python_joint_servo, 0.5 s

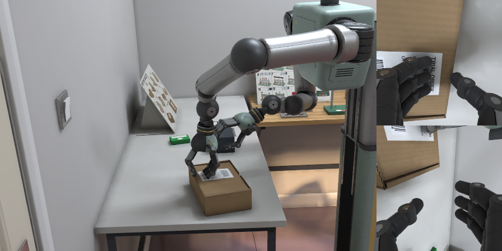R joints -12 14 -59 127 65 -37 -21, 433 -42 949, 86 10 -50, 50 5 87, 44, tips 0 -32 145, 23 31 146, 0 30 146, -23 30 147. L joints 93 19 -120 96 -60 -8 -8, 530 99 894, 14 2 -99, 98 10 14, 26, tips 0 25 145, 23 -19 146, 0 -19 146, -23 -18 146. Torso joints 823. Base. Camera 688 1525 1598, -8 -94 -34, -99 10 -6
right.servo_j([-0.213, 0.245, -1.036, 2.216, 1.139, -0.637, -0.368])
right.gripper.move(0.044)
right.move_thumb(0.000, -0.032, 0.145)
right.move_index(0.023, 0.031, 0.146)
right.move_middle(0.000, 0.030, 0.146)
right.move_ring(-0.023, 0.030, 0.147)
left.servo_j([1.628, 0.338, -2.100, 1.683, -1.042, -0.143, -0.138])
left.gripper.move(0.026)
left.move_thumb(0.000, 0.025, 0.145)
left.move_index(0.023, -0.019, 0.146)
left.move_middle(0.000, -0.019, 0.146)
left.move_ring(-0.023, -0.018, 0.146)
torso.move(0.823)
base.move(0.000, 0.000, 0.000)

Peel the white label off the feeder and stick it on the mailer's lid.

right.servo_j([-0.213, 0.343, -0.982, 2.273, 1.087, -0.690, -0.297])
right.move_index(0.023, 0.030, 0.146)
left.servo_j([1.618, 0.354, -2.096, 1.792, -1.062, -0.205, -0.058])
left.gripper.move(0.035)
left.move_thumb(0.000, 0.024, 0.145)
left.move_index(0.023, -0.029, 0.148)
left.move_middle(0.000, -0.027, 0.148)
left.move_ring(-0.023, -0.028, 0.148)
